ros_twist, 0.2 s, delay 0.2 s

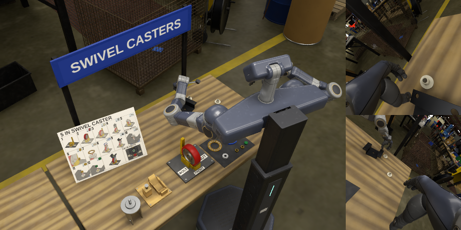R 338 -236 263, 0 0 -100, 97 26 0, 96, tips 15 -12 123, 21 106 124, 4 106 125, -13 107 122, -28 104 102. L 694 92 50, 0 0 -100, -97 26 0, 37, tips 13 -22 124, 24 -73 125, 6 -74 125, -10 -40 66, -21 -39 60. Base. Camera -727 777 1472, 64 -28 -72, -41 -91 -1

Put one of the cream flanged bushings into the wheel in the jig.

right_twist: {linear: {x: 0.000, y: 0.000, z: 0.000}, angular: {x: 0.00, y: 0.00, z: 0.00}}
right_gripper: {position: 0.096}
right_thumb: {thumb_x: 0.000, thumb_y: 0.000, thumb_z: 0.000}
right_index: {index_x: 0.000, index_y: 0.000, index_z: 0.000}
right_middle: {middle_x: 0.000, middle_y: 0.000, middle_z: 0.000}
right_ring: {ring_x: 0.000, ring_y: 0.000, ring_z: 0.000}
right_little: {little_x: 0.000, little_y: 0.000, little_z: 0.000}
left_twist: {linear: {x: -0.005, y: -0.009, z: -0.001}, angular: {x: 0.00, y: 0.00, z: 0.00}}
left_gripper: {position: 0.039}
left_thumb: {thumb_x: 0.008, thumb_y: 0.005, thumb_z: 0.001}
left_index: {index_x: 0.000, index_y: 0.000, index_z: 0.000}
left_middle: {middle_x: 0.000, middle_y: 0.000, middle_z: 0.000}
left_ring: {ring_x: 0.000, ring_y: 0.000, ring_z: 0.000}
left_little: {little_x: 0.000, little_y: 0.000, little_z: 0.000}
cmd_vel: {linear: {x: 0.000, y: 0.000}, angular: {z: 0.00}}
